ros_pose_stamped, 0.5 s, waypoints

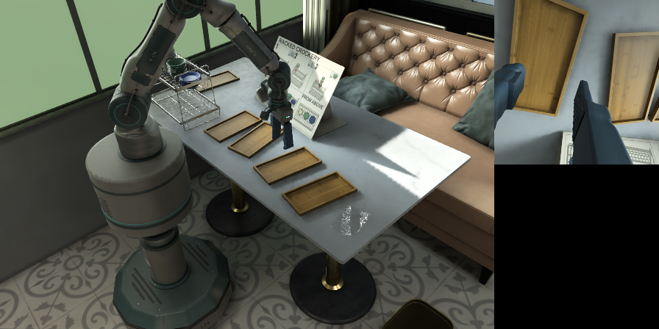R 438 -264 854, 2 11 -99, 17 98 11, 64. Base. Camera -389 -1217 1717, 46 64 -62, 78 -63 -7
pose: {position: {x: 0.4380, y: -0.2644, z: 0.8544}, orientation: {x: 0.084, y: 0.995, z: 0.055, w: 0.006}}
gripper: {position: 0.0640}
base: {forward: 0.0000, left: 0.0000, turn_left: 0.000}

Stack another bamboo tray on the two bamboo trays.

pose: {position: {x: 0.4399, y: -0.2961, z: 0.8199}, orientation: {x: 0.095, y: 0.994, z: 0.057, w: 0.008}}
